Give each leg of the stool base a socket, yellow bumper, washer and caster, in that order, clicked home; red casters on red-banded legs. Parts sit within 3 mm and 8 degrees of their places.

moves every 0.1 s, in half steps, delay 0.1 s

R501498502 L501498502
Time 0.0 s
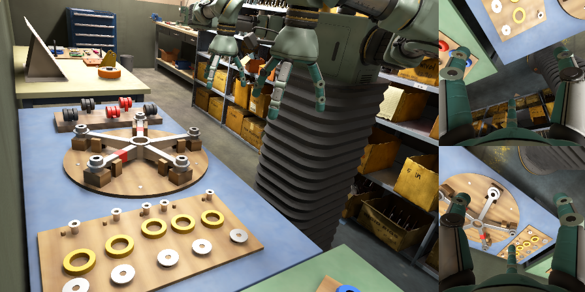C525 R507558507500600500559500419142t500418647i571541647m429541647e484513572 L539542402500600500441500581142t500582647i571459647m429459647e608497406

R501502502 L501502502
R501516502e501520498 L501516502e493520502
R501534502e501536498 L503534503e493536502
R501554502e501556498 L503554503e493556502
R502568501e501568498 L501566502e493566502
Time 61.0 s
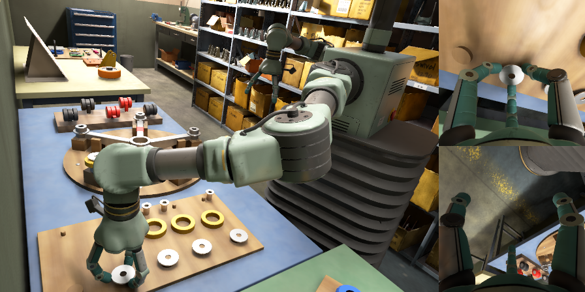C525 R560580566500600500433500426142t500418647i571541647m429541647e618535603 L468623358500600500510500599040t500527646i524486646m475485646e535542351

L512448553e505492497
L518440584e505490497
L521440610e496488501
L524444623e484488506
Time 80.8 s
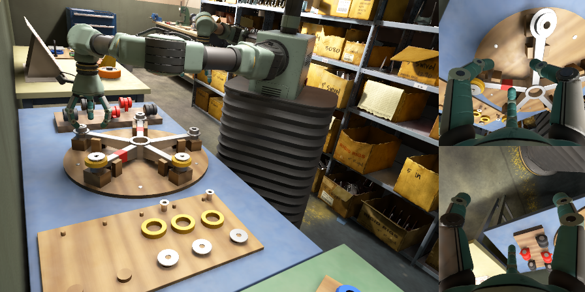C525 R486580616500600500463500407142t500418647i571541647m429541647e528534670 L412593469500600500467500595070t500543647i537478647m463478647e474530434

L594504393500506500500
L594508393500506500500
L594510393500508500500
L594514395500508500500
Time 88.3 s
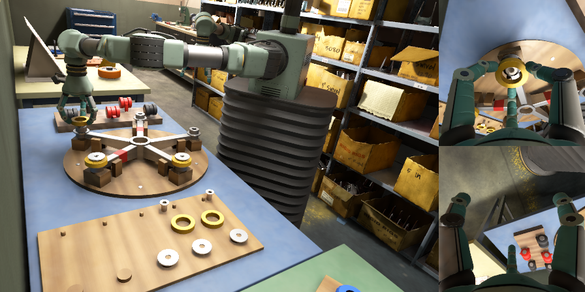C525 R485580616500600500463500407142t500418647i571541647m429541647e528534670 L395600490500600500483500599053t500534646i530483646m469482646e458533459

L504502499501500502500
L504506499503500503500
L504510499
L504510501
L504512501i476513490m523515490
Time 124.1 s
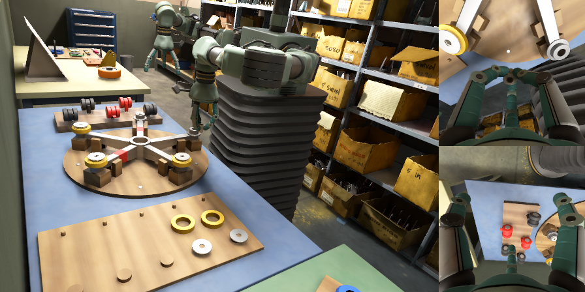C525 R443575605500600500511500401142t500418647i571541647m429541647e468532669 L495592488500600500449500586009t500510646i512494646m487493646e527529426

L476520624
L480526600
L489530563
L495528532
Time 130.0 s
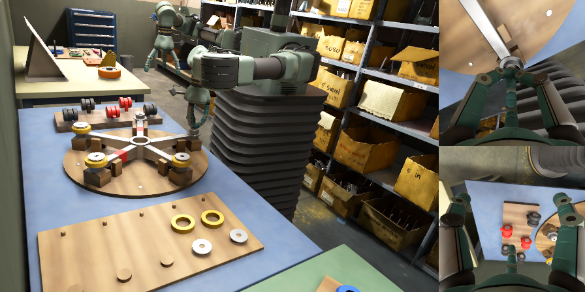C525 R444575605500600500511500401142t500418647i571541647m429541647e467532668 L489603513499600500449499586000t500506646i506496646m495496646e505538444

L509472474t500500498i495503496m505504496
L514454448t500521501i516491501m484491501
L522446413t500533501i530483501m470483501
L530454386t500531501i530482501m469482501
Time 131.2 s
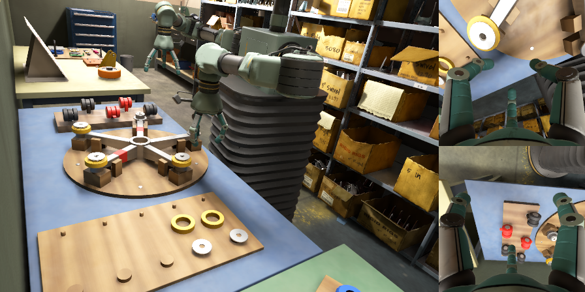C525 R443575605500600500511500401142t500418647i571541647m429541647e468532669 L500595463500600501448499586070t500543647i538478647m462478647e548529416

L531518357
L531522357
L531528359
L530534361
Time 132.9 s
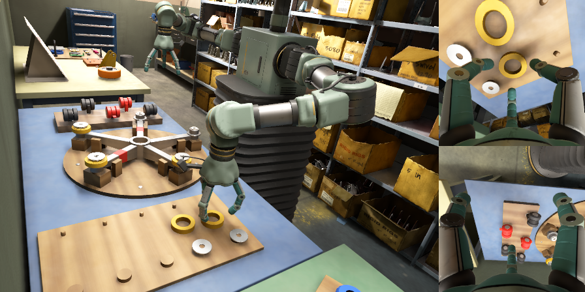C525 R444575605500600500511500401142t500418647i571541647m429541647e468532669 L511616407500600500449500586070t500543647i538478647m462478647e579538412

hold
L501496504
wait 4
L499508502
L499518504
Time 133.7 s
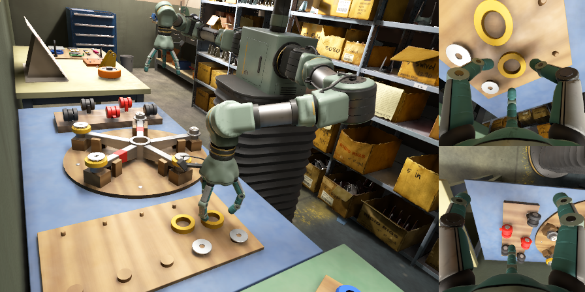C525 R444575605500600500511500401142t500418647i571541647m429541647e468532669 L511616408500600500449500586070t500543647i538478647m462478647e579538412

L501530504
L501534502t500495500i496502500m504502500
L502530501
L502522501t500494500i496502500m504503500
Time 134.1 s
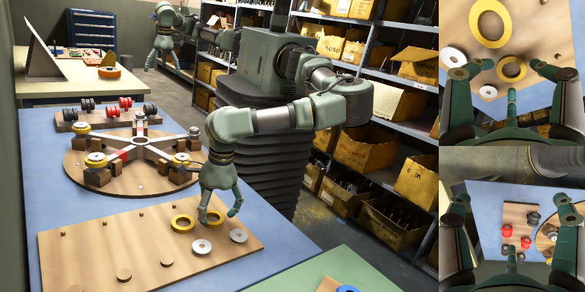C525 R443575605500600500511500401142t500418647i571541647m429541647e468532669 L511620408500600500449500586069t500542647i537479647m463478647e578539412

L502512501t500494500i496502500m504503500
Lt500494500i496503500m504503500
Lt500494500i496503500m505502500
Lt500498499i499501500m502501500
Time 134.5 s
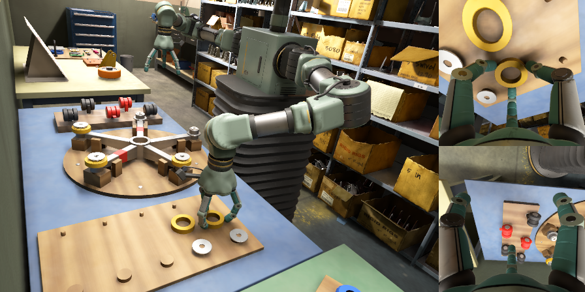C525 R444575605500600500511500401142t500418647i571541647m429541647e468532669 L511623408500600500449500586057t500535647i532481647m467482647e577540412

Lt500491497i490506497m511506497
L502496501t500484494i480512492m520512492
L501478502t500479492i474515489m526516489
L500456508m525515489
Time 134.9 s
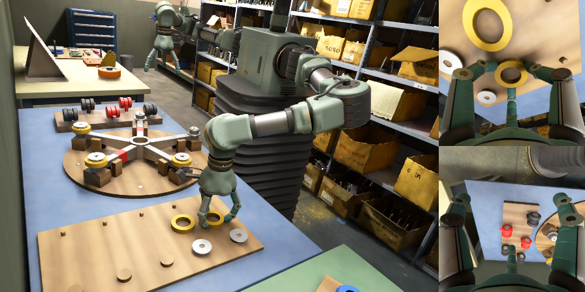C525 R443575605500600500511500401142t500418647i571541647m429541647e468532669 L511623408500600500449500586054t500533646i531482646m469482646e577540412

Re497500495 L496426530e504472499
L490410557i476514490
L484408589
L480418611
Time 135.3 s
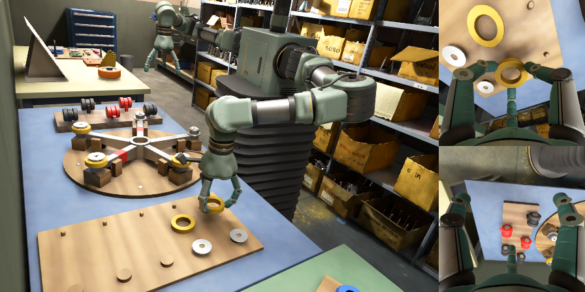C525 R444575604500600500511500401142t500418647i571541647m429541647e468532669 L510612413500600500449500586053t500533646i531482646m469482646e578537412

L475432626
L475444634
L474454638
L475460641
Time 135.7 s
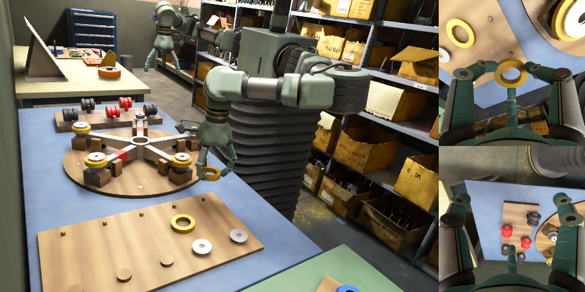C525 R443575605500600500511500401142t500418647i571541647m429541647e468532668 L506602433500600500449500586053t500533646i531482646m469482646e574533412

L473466640
L475472642e391482517
L473478642
L472480644i475513490m524516489
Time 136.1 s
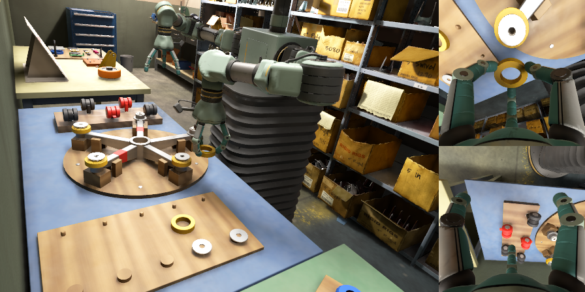C525 R443575605500600500511500401142t500418647i571541647m429541647e468532668 L501596456500600500449500586053t500533646i531482646m469482646e559531414

L472484644
L474488644
L474492644
L474496644
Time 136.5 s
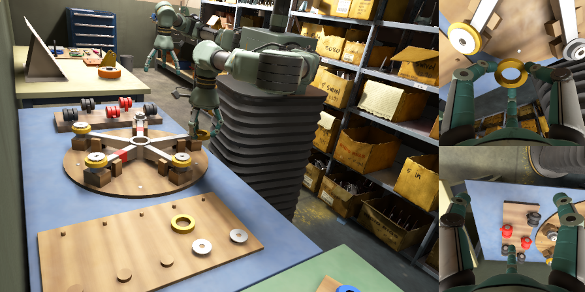C525 R443575605500600500511500401142t500418647i571541647m429541647e468532669 L496594480500600500449500586053t500533646i530482646m469482646e538529420

L473502642
L474508638
L479518621
L483524599
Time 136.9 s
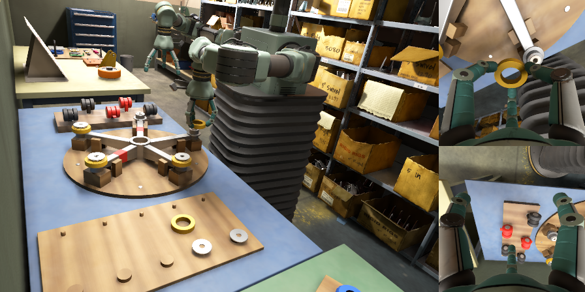C525 R443575605500600500511500401142t500418647i571541647m429541647e468532669 L491595503500600500449500586053t500533646i530482646m469482646e515531434

L491528562
L496526530
hold
L502508501
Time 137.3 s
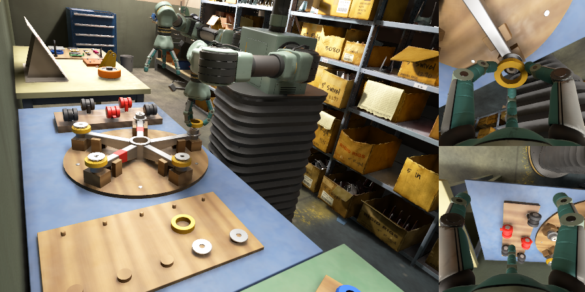C525 R443575605500600500511500401142t500418647i571541647m429541647e468532669 L489600513500600500448500586053t500533646i530482646m469482646e504535445

L502500499i477514490
hold
hold
hold
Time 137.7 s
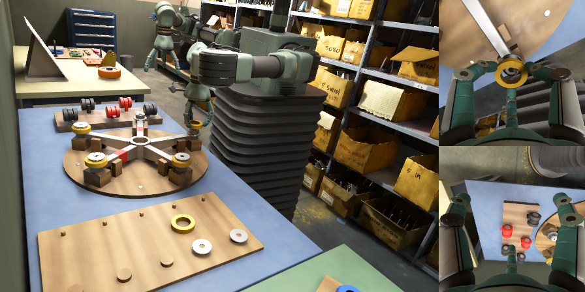C525 R443575605500600500511500401142t500418647i571541647m429541647e468532669 L489600513500600500448500586053t500533646i530482646m469482646e504536445

hold
hold
L503498497
hold
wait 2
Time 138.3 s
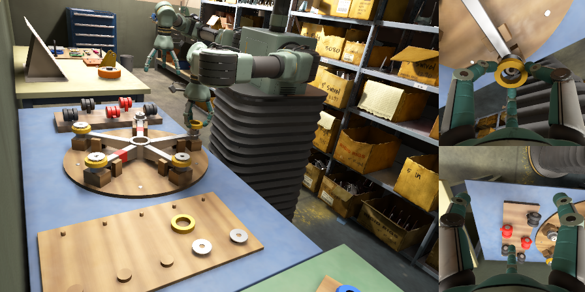C525 R443575605500600500510500401142t500418647i571541647m429541647e468532669 L489600513500600500449500586053t500533646i530482646m469482646e504536445

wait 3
L502500499
L502504501
L504508501
L504512501
L504512501
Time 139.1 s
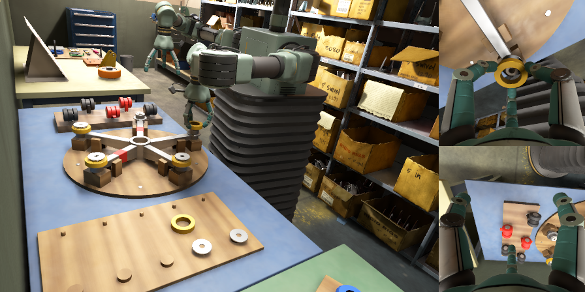C525 R443575605500600500511500401142t500418647i571541647m429541647e468532669 L489601513500600500449500586053t500533646i530482646m469482646e504536445

L502514499
L502514499
L502514499499500502500
L502512499
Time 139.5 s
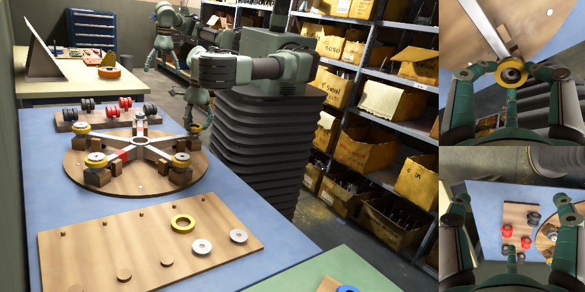C525 R443575605500600500511500401142t500418647i571541647m429541647e468532669 L489604513500600500449500586053t500533646i530482646m469482646e504538445

L502512499
L504512499
L504510499
hold
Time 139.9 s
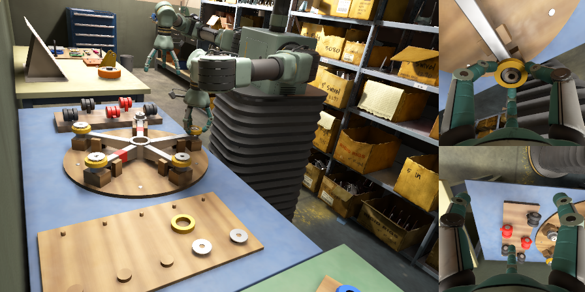C525 R443575605500600500511500401142t500418647i571541647m429541647e468532669 L489606513499600500449500586053t500533646i530482646m469482646e504539445

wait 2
L502498499t500482494i479513491m523514490
Lt500492498i490506497m511507497
Lt500501500i500499500m499500500
Lt500502500i501499500m498499500
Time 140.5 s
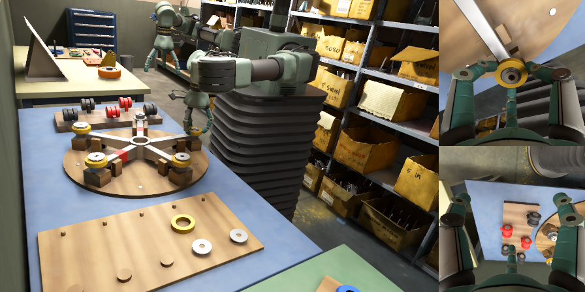C525 R443575605500600500511500401142t500418647i571541647m429541647e468532669 L489607513500600500449500586055t500534647i531482646m468482647e504540445

Lt500502500i502498500m498499500
Lt500503500i503498500m497498500
Lt500506500i505497500m496497500
Li503499500m497498500
Lm499499500
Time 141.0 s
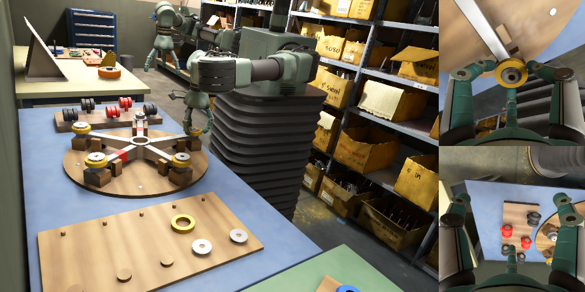C525 R443575605500600500511500401142t500418647i571541647m429541647e468532669 L489607513500600500449500586063t500538647i534480646m465480647e504540445

hold
hold
L502484501
L502466499t500502500i502499500m499499500
L502446484
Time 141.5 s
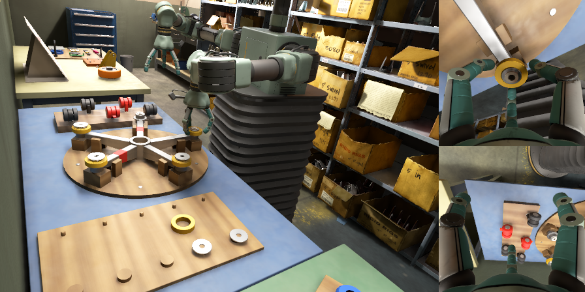C525 R443575605500600500511500401142t500418647i571541647m429541647e468532669 L489607513500600500449500586067t500542647i536479646m464479647e504540445

L504438464
L505442431
L508454398
L508466374
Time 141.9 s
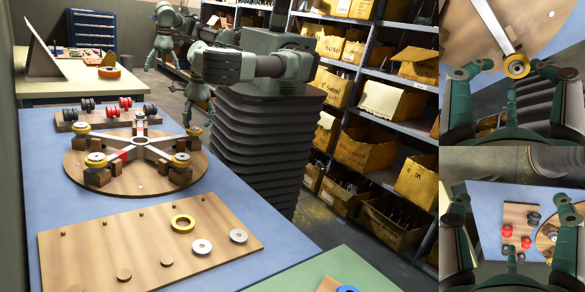C525 R443575605500600500510500401142t500418647i571541647m429541647e468532669 L489598509499600500449500586070t500543647i537478646m463478646e508533441

L507478363
L506486358
L508494359
L506498358
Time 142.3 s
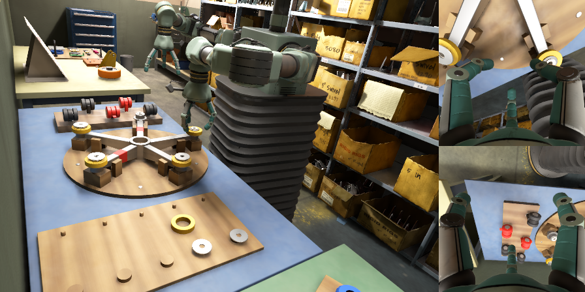C525 R443575605500600500511500401142t500418647i571541647m429541647e468532669 L490594488499600500449499586070t500543647i537478646m463478646e525529427

L508502359
L506506358
L509508357
L506512358
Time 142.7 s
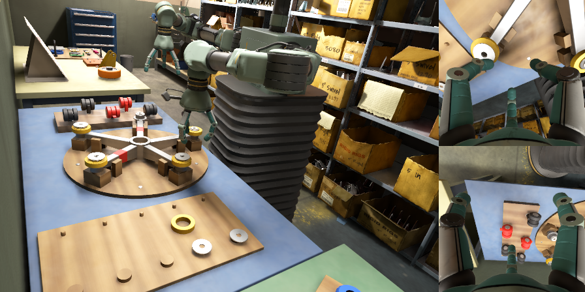C525 R443575605500600500511500401142t500418647i571541647m429541647e468532669 L491594465500600500449499586070t500543647i537478646m463478646e544528418

L508514359
L506518360
L506522360
L505528362
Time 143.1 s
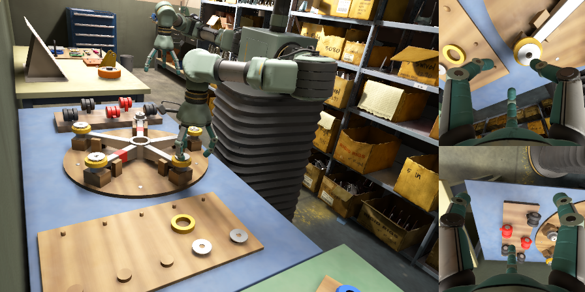C525 R443575605500600500511500401142t500418647i571541647m429541647e468532669 L491596444500600501449499586070t500543647i537478646m463478646e556529414

L507534363
L508540367
L507548371
L506554388
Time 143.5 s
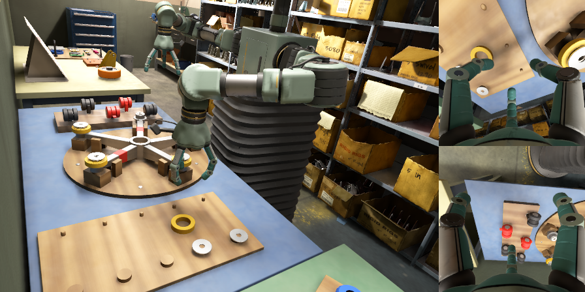C525 R443575605500600500511500401142t500418647i571541647m429541647e468532669 L492602419500600501449499586070t500543647i537478646m463478646e562532413

L505558408498500499500
L505552439
L503542466
L502528484
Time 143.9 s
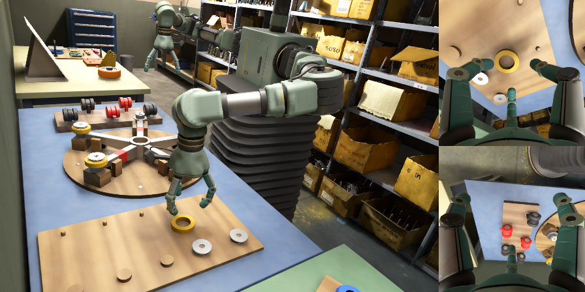C525 R443575604500600500511500401142t500418647i571541647m429541647e468532669 L493612402500600501449500586070t500543647i538478646m463478646e561536413

L501518496
hold
hold
L502498501
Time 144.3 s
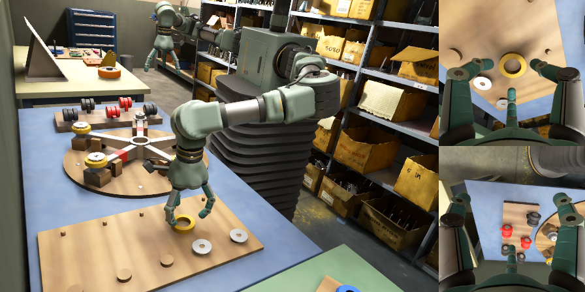C525 R444575605500600500511500401142t500418647i571541647m429541647e468532669 L493616400500600500449500586070t500543647i538478646m463478646e560538413

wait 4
L501498504
hold
hold
L501496502
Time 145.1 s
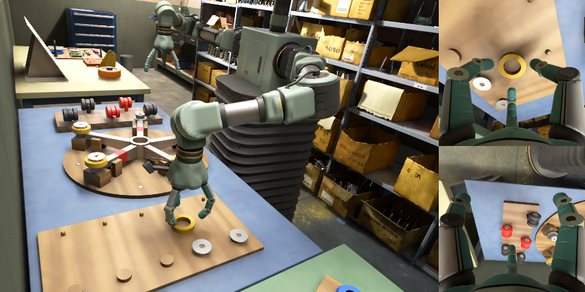C525 R443575605500600500511500401142t500418647i571541647m429541647e468532669 L493616400500600500449500586070t500543647i538478646m463478646e560538413

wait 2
L504514501
L504530501t500496500i497502500m503502500
L503542503t500495500i496502500m504503500
L501538502t500495500
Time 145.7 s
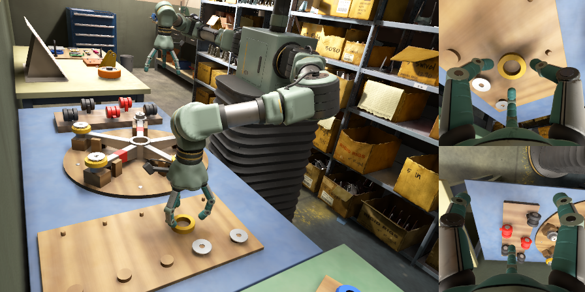C525 R444575605500600500511500401142t500418647i571541647m429541647e468532669 L493617401500600500449500586070t500543647i537478646m463478646e560539413

L501524502t500495500i496502500m504503500
Lt500495500i496502500m504502500
L502502501t500495500i496502500m504502500
Lt500500499i500501500m504502500
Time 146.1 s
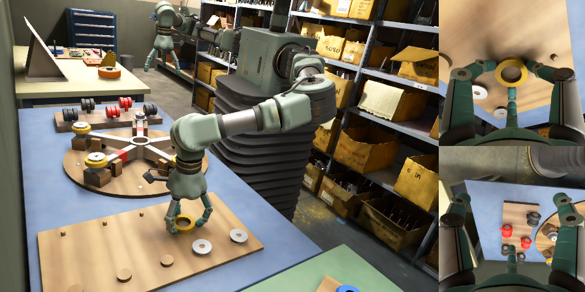C525 R443575605500600500511500401142t500418647i571541647m429541647e468532669 L493623401500600500449500586058t500536647i533481646m468482647e559541414

Lt500493498i492505498m509505498
L502496501t500485495i482510494m518510493
L501478502t500479493i475514490m525514489
L498456506m524514489
L492428523i476514490
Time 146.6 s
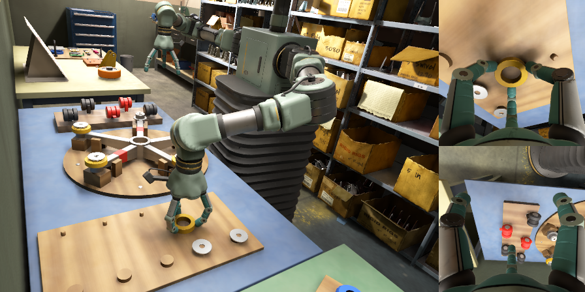C525 R443575605500600500511500401142t500418647i571541647m429541647e468532669 L493622401500600500449500586053t500534646i531482646m471483646e559541414

L483410545
L471406573
L461414595
L454428612
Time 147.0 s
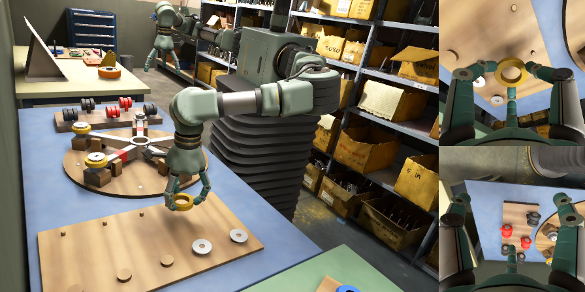C525 R444575605500600500511500401142t500418647i571541647m429541647e468532669 L490611406500600500449500586053t500534646i531482646m471483646e559536413

L450442619e440470514
L449452623e433472519
L446458626
L448466629
